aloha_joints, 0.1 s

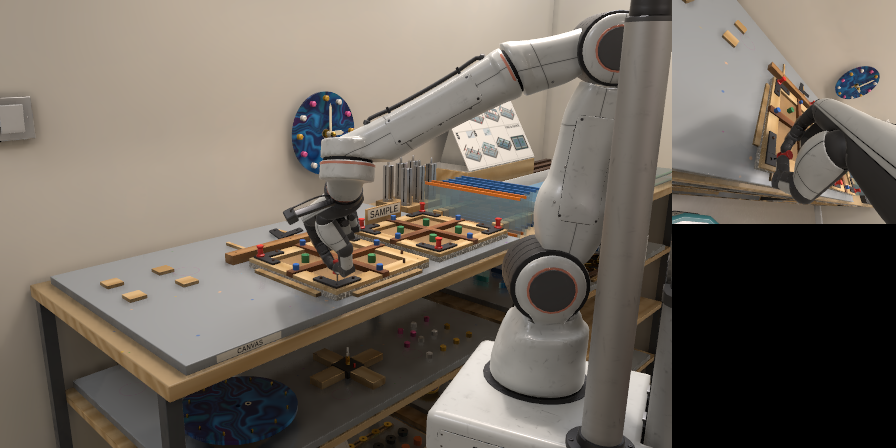R joints -23 -17 136 -71 72 59, 443 -10 910, -11 -29 -95, 82 -56 8, 0, tips 24 51 155, 26 78 157, 9 64 88, -14 61 79, -31 60 72. Torso joints 380. Base. Camera -116 979 1312, 48 -84 -26, -87 -49 -1
[-0.401, -0.291, 2.371, -1.246, 1.254, 1.022, 0.00, 0.024, 0.051, 0.155, 0.026, 0.078, 0.157, 0.009, 0.064, 0.088, -0.014, 0.061, 0.079, -0.031, 0.060, 0.072, 0.380, 0.000, 0.000, 0.000]

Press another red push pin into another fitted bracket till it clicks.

[-0.402, -0.289, 2.371, -1.246, 1.254, 1.023, 0.00, 0.025, 0.056, 0.152, 0.027, 0.073, 0.155, 0.009, 0.064, 0.088, -0.015, 0.062, 0.079, -0.030, 0.059, 0.073, 0.380, 0.000, 0.000, 0.000]
